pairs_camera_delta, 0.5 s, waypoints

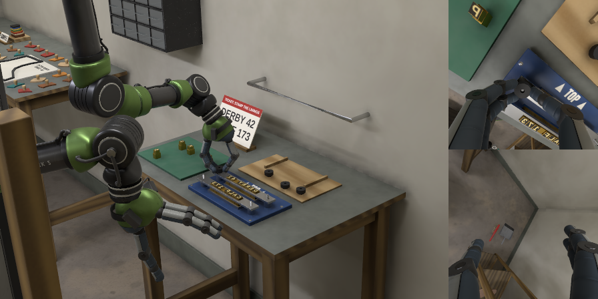R -70 182 1213, 70 68 22, 71 -61 -37, 126, tips 0 -75 146, 12 74 147, -12 74 147. L -13 50 1949, 3 91 41, 95 11 -31, 15, tips 0 17 145, 12 -17 146, -12 -13 145. Base. Camera 888, -4 -91 -41

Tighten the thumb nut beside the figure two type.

R: position x=+0 y=+0 z=+0 index index_x=+0 index_y=+0 index_z=+0 middle middle_x=+0 middle_y=+0 middle_z=+0 | L: position x=+0 y=-1 z=+0 rotation rx=+3.8 ry=+71.2 rz=+31.7 grip=-15 thumb thumb_x=+0 thumb_y=-19 thumb_z=-8 index index_x=+0 index_y=+16 index_z=-6 middle middle_x=+0 middle_y=+12 middle_z=-5 | base forward=+0 left=+0 turn_left=+0.0
